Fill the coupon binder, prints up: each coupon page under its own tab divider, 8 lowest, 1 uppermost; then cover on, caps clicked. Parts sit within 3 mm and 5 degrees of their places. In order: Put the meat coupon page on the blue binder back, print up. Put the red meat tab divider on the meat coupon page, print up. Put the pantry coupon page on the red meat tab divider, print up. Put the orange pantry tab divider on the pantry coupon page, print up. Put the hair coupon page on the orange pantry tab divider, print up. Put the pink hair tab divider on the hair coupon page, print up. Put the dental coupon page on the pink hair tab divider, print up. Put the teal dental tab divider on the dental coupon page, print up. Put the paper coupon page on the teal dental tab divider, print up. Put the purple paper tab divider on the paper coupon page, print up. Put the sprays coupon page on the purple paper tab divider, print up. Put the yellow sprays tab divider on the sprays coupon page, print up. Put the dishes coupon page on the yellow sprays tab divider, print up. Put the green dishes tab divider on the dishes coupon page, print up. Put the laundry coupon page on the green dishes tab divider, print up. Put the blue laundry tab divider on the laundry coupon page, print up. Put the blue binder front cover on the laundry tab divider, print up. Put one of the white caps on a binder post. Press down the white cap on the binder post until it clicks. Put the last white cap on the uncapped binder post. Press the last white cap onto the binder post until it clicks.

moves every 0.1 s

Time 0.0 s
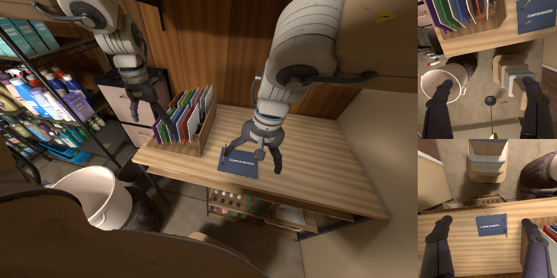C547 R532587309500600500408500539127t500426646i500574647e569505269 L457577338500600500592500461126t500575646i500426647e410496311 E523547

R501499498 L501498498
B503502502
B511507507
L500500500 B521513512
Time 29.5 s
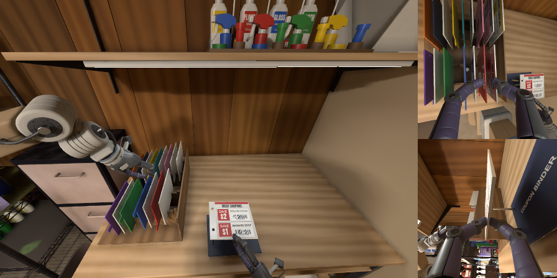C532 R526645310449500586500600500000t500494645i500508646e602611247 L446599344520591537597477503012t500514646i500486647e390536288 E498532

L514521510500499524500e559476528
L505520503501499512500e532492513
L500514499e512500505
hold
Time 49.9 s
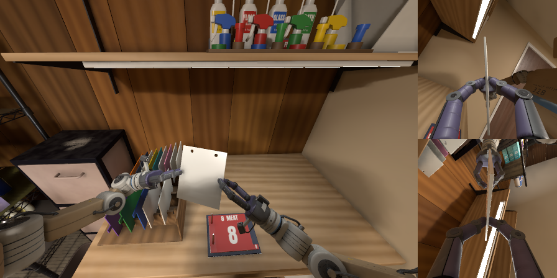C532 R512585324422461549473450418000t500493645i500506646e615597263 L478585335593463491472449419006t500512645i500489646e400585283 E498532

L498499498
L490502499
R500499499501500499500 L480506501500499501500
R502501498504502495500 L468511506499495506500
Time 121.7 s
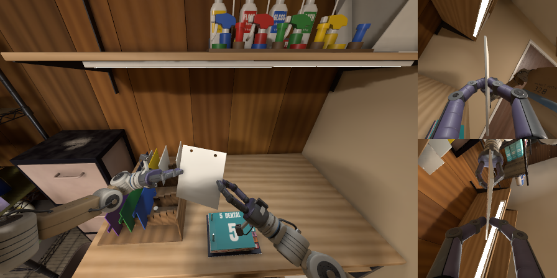C532 R511586323425459552470451418003t500491646i500510647e605610246 L478585335594466491474449418000t500505645i500492646e398583283 E498532

R500499498t500501499i500498499
Rt500511494i500483491
Rt500521487i500468480
Rt500528482i500461471
Ri500462473
Rt500526483
hold
R501498498
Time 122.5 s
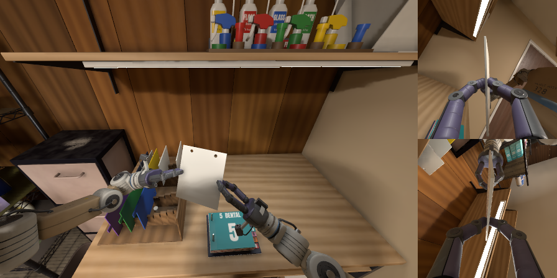C532 R511586323425459552470451418000t500494645i500508646e605610246 L478585335594466491474449418000t500505645i500492646e398583283 E498532

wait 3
R501499499 Lt500486493i500522488
Lt500499500i500501500
L499499499t500502500i500498500
Lt500504500i500496500
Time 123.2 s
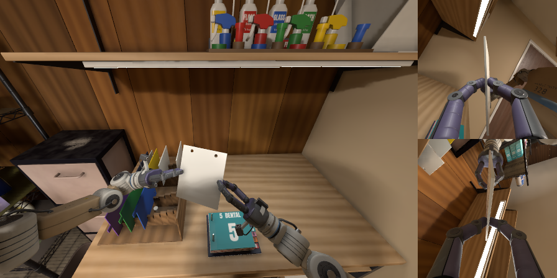C532 R511586323425459552470451418000t500494645i500508646e605610246 L478585335594466491474449418001t500507646i500490647e398583283 E498532

Lt500506499i500496499
Lt500507500i500496499
Lt500505500i500497500
Lt500502501
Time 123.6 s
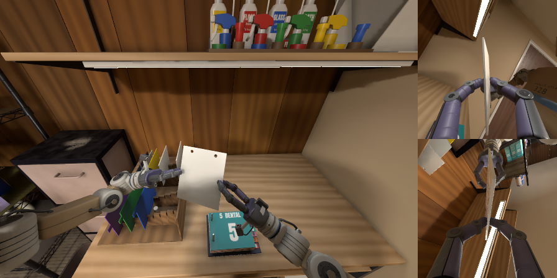C532 R512586323425459552470451418000t500494645i500508646e605610246 L478585335594466491474449418012t500514646i500485646e398583283 E498532

Li500500501
Li500501500
L495500498
L485504499
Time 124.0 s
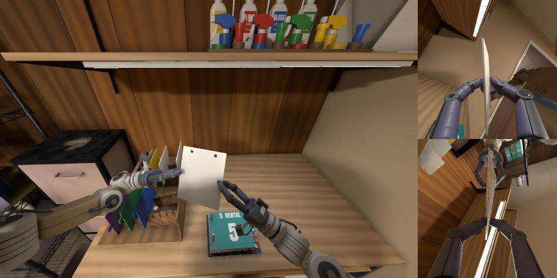C532 R511586323425460552470451418000t500494645i500508646e605610246 L477586335594466491474449418012t500514646i500485647e398583282 E498532

R501500498502501498500 L473508501498497504500
R503503497506503493500 L461512502495493510500
R505507496511506486500 L457513502493489517500
R507511495516509479500 L458513502491485523500
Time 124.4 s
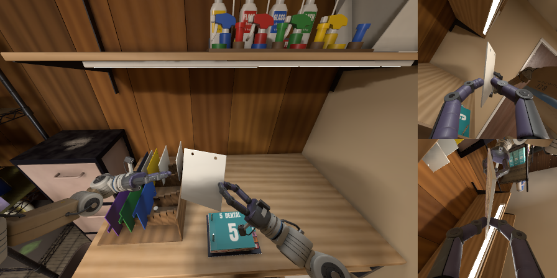C532 R513588322423463552462461416000t500494645i500508646e608608245 L463591337598479502489442420012t500514646i500486646e386577277 E498532

R510513494519510474500 L460513503489482527500
R511514494520511473500 L462513503488482528500
R511515494521511473500 L462513503488482528500
R510518493522511472500 L462514503488481529500
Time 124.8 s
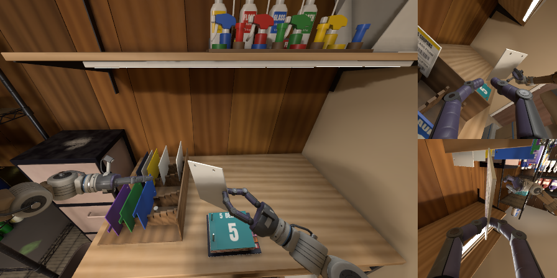C532 R517595320420479556442506419000t500494645i500508646e616603244 L445598339593521529535434434012t500514646i500486646e369553267 E498532

R509520493521511472500 L464513502489482528500
R509524492521512472500 L463513503488482529500
R509528491521512473500 L464513504488482529500
R509532491521512472500 L464513505488482529500
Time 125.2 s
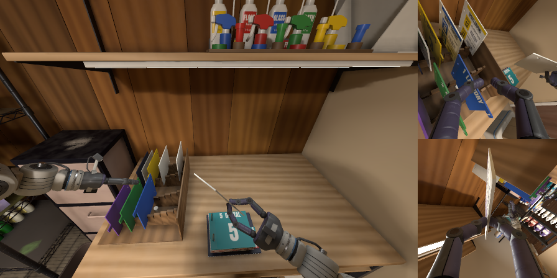C532 R521606318424493565442554439000t500494645i500508646e619602239 L429606342566561544575448460012t500514646i500486646e365541260 E498532

R508536491521511472500 L465513505488482529500
R507539490521511472500 L465513506488481529500
R506541489521512472500 L467515507488481528500e522485533
R506543489521512472500 L468518507488482527500e528491539
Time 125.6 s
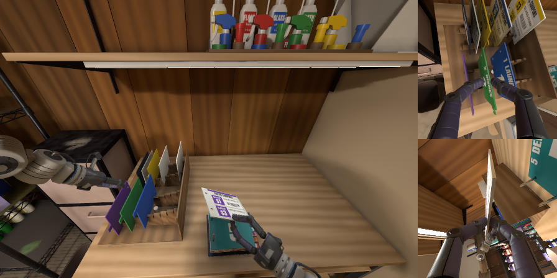C532 R524624314435501576465589469000t500494645i500508646e613606230 L411614344523587543597479490012t500514646i500486646e371533268 E498532

R506543490520511473500 L477520505491486521500e527497535
R506544490519511475500 L489520502495492512500
R504538492514508481500 L498515500499497505500
R502530495508505489500 L501508499
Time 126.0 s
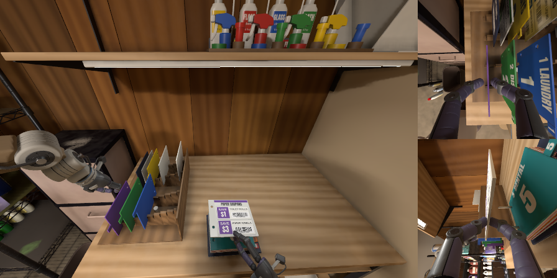C532 R526642310447500585497600498000t500494645i500508646e603611224 L404622345499593537600499505012t500514646i500486646e378534277 E498532

R501517498503502496500
R501507499
hold
hold
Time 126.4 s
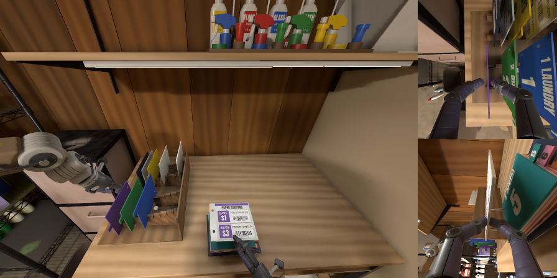C532 R526647310449500586500600501000t500494645i500508646e600613224 L404623345499593537600500505012t500514646i500486646e378534278 E498532

hold
hold
Rt500525484i500462472
hold
L502498499
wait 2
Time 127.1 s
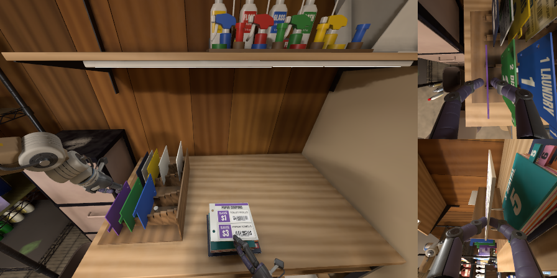C532 R526647310449500586500600500000t500494645i500508646e600613224 L404623345499593537600500505012t500514646i500486646e379534278 E498532

hold
R501501499499499499500 L500506499
R501504498497498498500 L500514500
R500507498497498498500 L500517500500501501500
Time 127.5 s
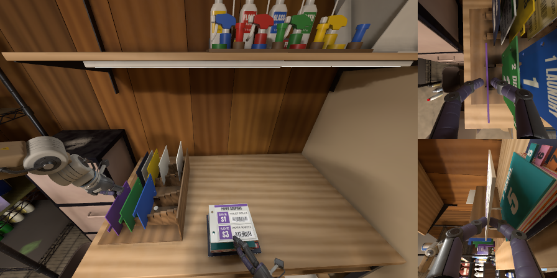C532 R526648310447503585502600498000t500494645i500508646e601612224 L404627346499593537600500504012t500514646i500486646e379536279 E498532

R500510499497499499500 L501515500
R501510499496500500500 L501513499
R501509499493500500500 L501510499
R501506500491500499500 L500505498
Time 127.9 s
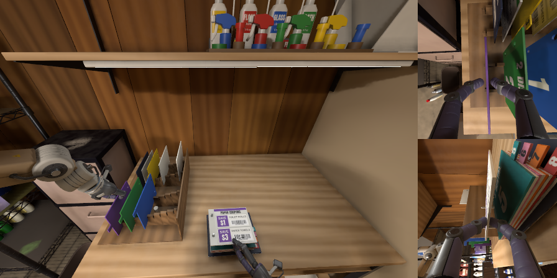C532 R526653310447510584503599489000t500494645i500508646e601612225 L404633346498593537600500504012t500514646i500486646e380539280 E498532

R501504501489500499500
R501502501485500499500
R501501501483500499500
R501500500482500499500
